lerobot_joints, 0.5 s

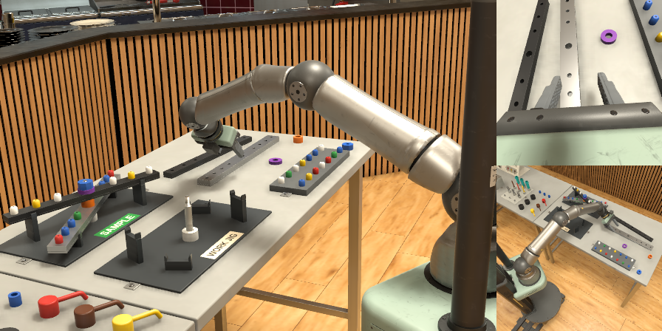R joints -17 59 -6 55 -49 62 -78, 792 28 869, 38 -65 -66, -89 -45 -6, 56. Torso joints 409. Base. Camera -646 965 1422, 78 -54 -33, -58 -81 -4
{"j1.pos": -17.2, "j2.pos": 58.9, "j3.pos": -6.0, "j4.pos": 54.6, "j5.pos": -48.8, "j6.pos": 61.7, "j7.pos": -78.3, "grip.pos": 51, "t1.pos": 408.7, "forward.pos": 0.0, "left.pos": 0.0, "turn_left.pos": 0.0}

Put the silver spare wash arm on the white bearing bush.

{"j1.pos": -10.3, "j2.pos": 74.3, "j3.pos": -6.1, "j4.pos": 27.9, "j5.pos": -48.4, "j6.pos": 64.2, "j7.pos": -88.1, "grip.pos": 51, "t1.pos": 408.8, "forward.pos": -0.2, "left.pos": -0.1, "turn_left.pos": 0.0}
